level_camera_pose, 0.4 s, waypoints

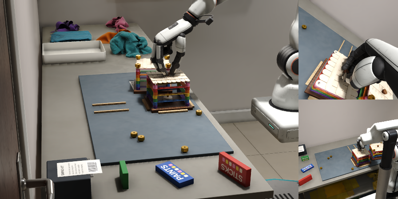R 74 564 1783, -2 100 -2, -99 -2 -17, 6, tips 22 55 176, 34 82 178, 9 82 177, -14 61 80, -30 55 75. Base. Camera 711, 0 36 93, 100 0 0
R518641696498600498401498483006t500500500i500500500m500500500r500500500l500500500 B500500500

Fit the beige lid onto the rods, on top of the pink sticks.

R519642696498600498401498483000t503524491i497487495m499490496r499500499l501500501
